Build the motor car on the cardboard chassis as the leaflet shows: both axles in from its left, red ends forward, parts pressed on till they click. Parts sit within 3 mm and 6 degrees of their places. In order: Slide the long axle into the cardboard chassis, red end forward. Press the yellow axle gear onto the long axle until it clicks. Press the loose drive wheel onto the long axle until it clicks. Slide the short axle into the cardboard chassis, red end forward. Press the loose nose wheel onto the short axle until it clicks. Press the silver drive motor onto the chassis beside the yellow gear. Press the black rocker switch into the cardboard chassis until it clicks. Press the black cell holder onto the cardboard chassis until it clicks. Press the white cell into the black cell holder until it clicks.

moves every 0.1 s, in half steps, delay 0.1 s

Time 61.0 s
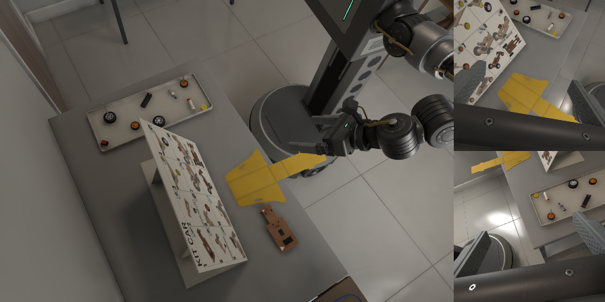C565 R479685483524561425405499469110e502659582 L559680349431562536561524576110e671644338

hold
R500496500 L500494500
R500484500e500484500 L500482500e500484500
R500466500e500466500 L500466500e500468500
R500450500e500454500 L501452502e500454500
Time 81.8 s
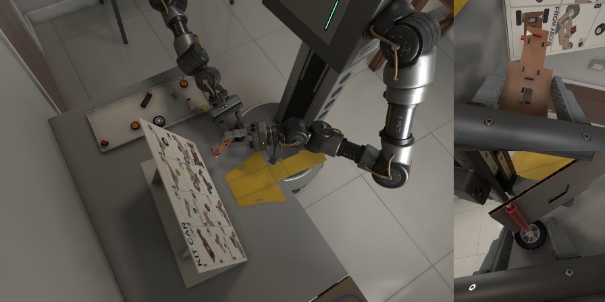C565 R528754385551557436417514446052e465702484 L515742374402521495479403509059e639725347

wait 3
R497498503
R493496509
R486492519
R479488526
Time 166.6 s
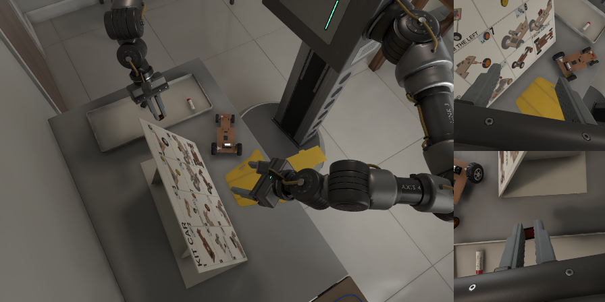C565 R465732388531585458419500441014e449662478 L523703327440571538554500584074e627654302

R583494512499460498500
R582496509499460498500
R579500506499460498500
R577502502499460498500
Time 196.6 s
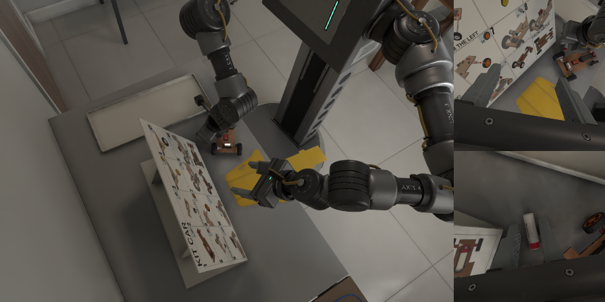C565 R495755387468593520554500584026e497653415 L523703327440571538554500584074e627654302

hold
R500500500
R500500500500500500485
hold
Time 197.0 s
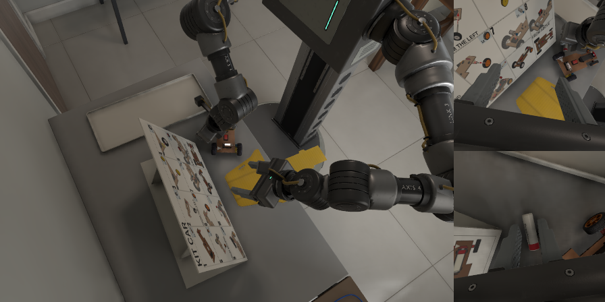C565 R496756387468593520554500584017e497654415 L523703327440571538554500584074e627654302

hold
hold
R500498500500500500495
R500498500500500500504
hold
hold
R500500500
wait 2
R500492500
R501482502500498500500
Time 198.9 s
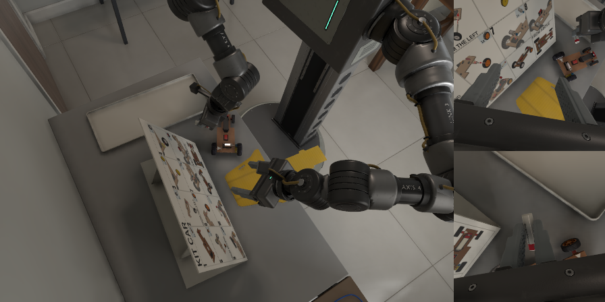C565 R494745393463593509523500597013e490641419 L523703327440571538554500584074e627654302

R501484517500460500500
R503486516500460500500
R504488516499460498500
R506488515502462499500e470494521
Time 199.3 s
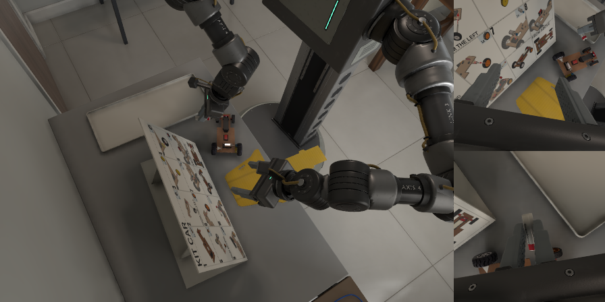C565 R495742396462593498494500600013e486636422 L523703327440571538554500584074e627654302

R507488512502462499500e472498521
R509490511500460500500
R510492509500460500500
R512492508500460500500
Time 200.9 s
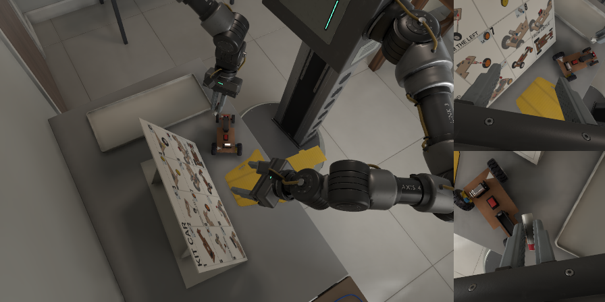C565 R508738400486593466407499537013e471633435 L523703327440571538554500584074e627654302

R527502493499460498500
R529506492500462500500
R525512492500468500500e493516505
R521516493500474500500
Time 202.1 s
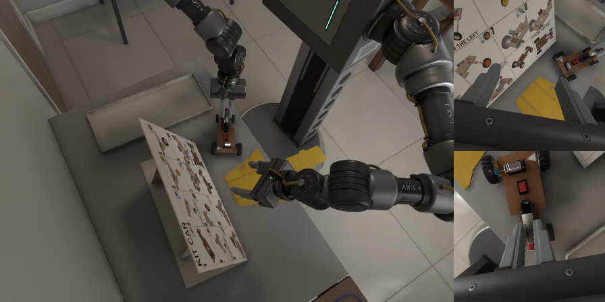C565 R516742397500593463400500500013e467642440 L523703327440571538554500584074e627654302

R502516480
R501518482
R501516491498500501500
R501512497
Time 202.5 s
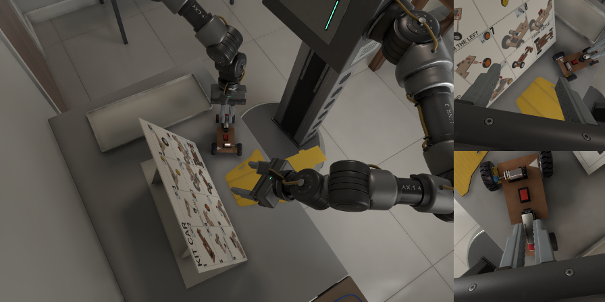C565 R516746393500593463400499500013e468644437 L523703327440571538554500584074e627654302

R500508500
R498506501
hold
hold
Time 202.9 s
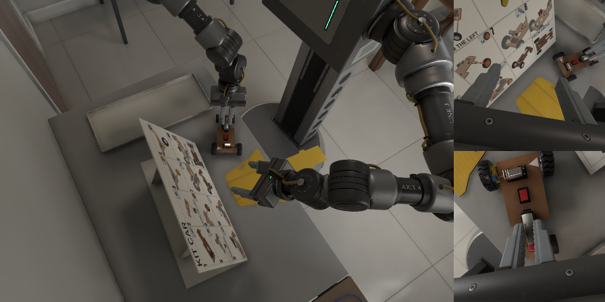C565 R516747393499593462400499500013e468646437 L523703327440571538554500584074e627654302

hold
R501502502
R500504500
R500506500
R500508500
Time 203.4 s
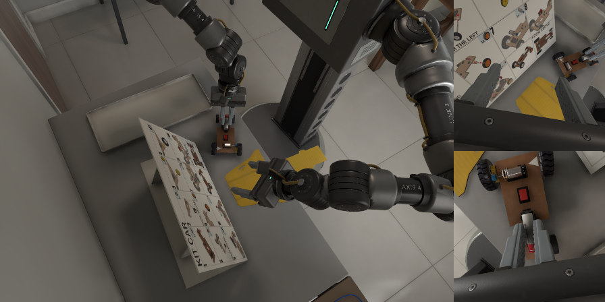C565 R516748393499593462400499500013e468647438 L523702327440571538554500584074e627654302

R501510502
R501512502
R500512500
R500512500
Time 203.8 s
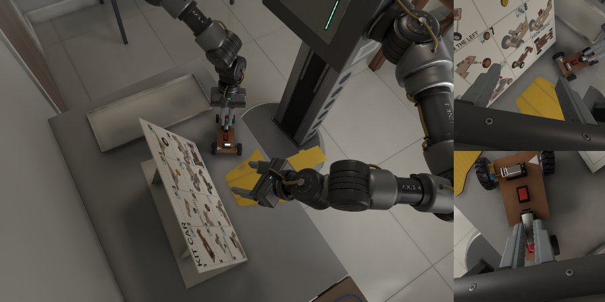C565 R516749393499592462400499500013e468648438 L523702327440571538554500584074e627654302

hold
hold
R500500500
hold
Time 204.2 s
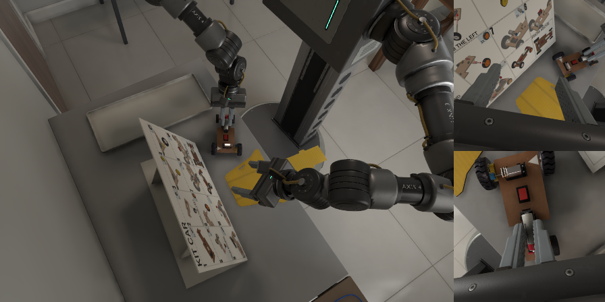C565 R516749393499592462400499500013e468648438 L524702328440571538554500584074e627654302

hold
hold
hold
hold
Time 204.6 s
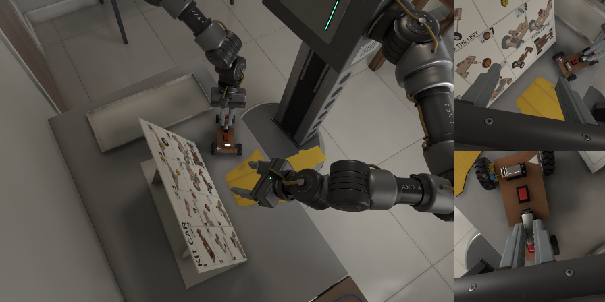C565 R516749393499593462400499500013e468648438 L523702327440571538554500584074e627654302

hold
R500502500500500500510
R501502502500500500508
hold
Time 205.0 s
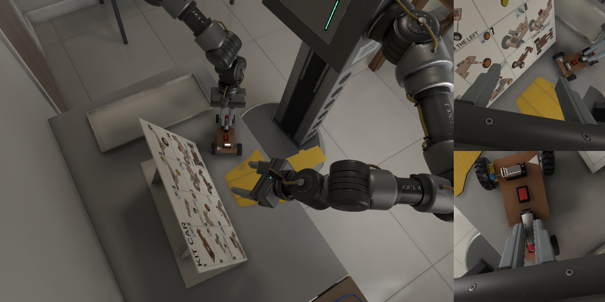C565 R516749393499593462400499500021e468648438 L523702327440571538554500584074e627654302

hold
hold
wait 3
R500492500
R499482503
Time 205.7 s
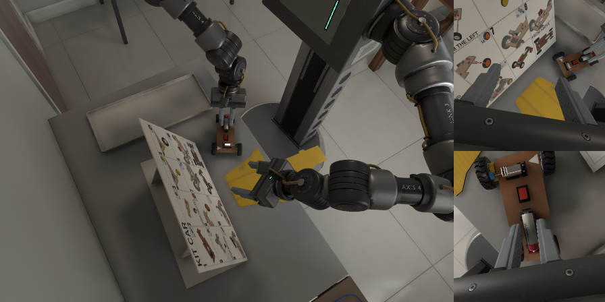C565 R516749394499593462400499500021e468648438 L523703327440571538554500584074e627654302

R499466509
R501448517500500500523
R504426529
R506414539500500500540
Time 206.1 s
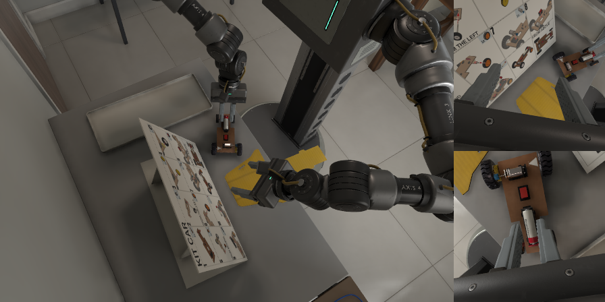C565 R516743395499593462400499500021e468642438 L523703327440571538554500584074e627654302

R506406545500500500538e508400514
R507406547e512392519
R506406545
R505414543
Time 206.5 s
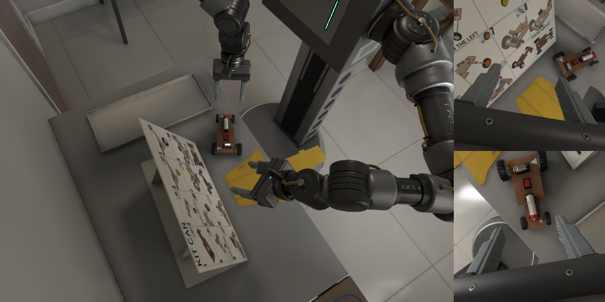C565 R517724404499592462400499500070e469623441 L523703327440571538554500584074e627654302

R503432533
R503456523e513442521
R502478510
R502492504
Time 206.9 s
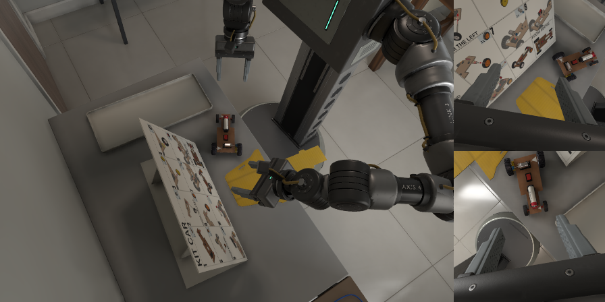C565 R518710411499592462400499500070e471607447 L523702328440571538554500584074e627654302

R500500500502500499500
hold
hold
hold
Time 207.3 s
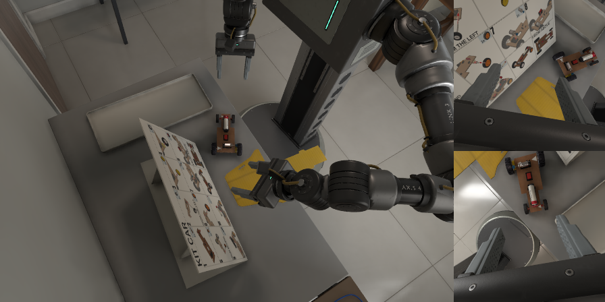C565 R518709411500593462400499500070e472605448 L523703327440571538554500584074e627653302

hold
hold
hold
hold
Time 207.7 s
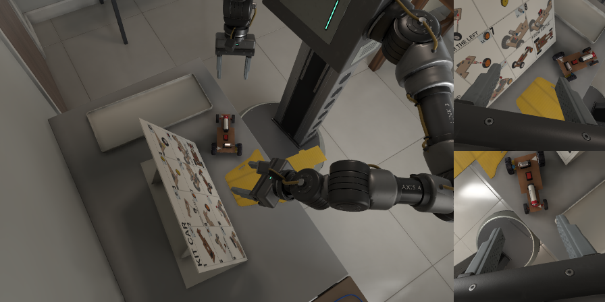C565 R518709411500593463400499500070e472605448 L523703327440571538554500584074e627653302

hold
hold
hold
hold
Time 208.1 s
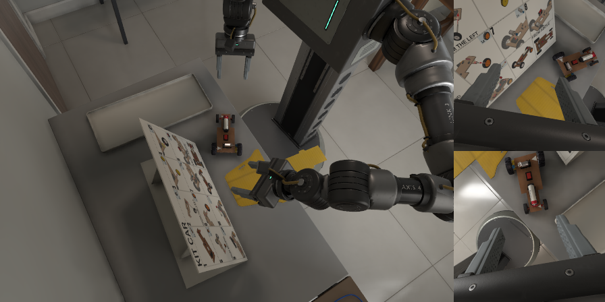C565 R518709411500593463400499500070e472605448 L523703327440571538554500584074e627653302

done
